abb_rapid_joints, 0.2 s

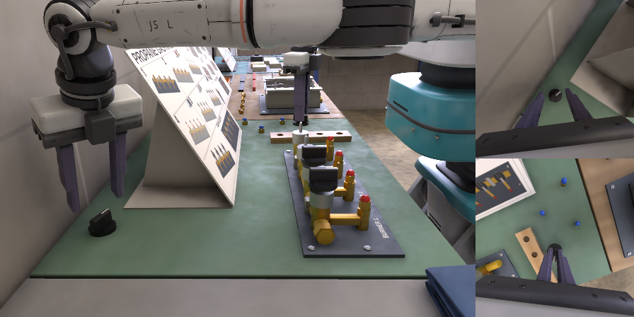R joints 119 54 -119 136 -82 75 107, 313 -205 49, 0 0 -100, -52 -86 0, 11. L joints 93 29 -96 43 105 -74 145, 678 262 61, 20 -23 -95, -74 -67 0, 55. Torso joints 294. Base. Camera 431 757 316, 5 -93 -37, -100 -4 -3
T_ROB_R: MoveAbsJ [119.0,53.8,-119.4,135.7,-81.6,74.6,107.5], vmax, fine, tool0;
T_ROB_R: g_MoveTo 11.4;
T_ROB_L: MoveAbsJ [93.1,28.9,-96.1,43.0,105.4,-74.4,144.8], vmax, fine, tool0;
T_ROB_L: g_MoveTo 55.4;
Set_torso [293.7];
Set_base [0.0,0.0,0.0];

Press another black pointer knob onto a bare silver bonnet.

T_ROB_R: MoveAbsJ [120.1,43.8,-115.0,133.0,-75.9,73.5,106.6], vmax, fine, tool0;
T_ROB_R: g_MoveTo 0.0;
T_ROB_L: MoveAbsJ [93.0,29.1,-96.1,43.4,105.3,-74.2,145.0], vmax, fine, tool0;
Set_base [-0.1,0.0,0.0];
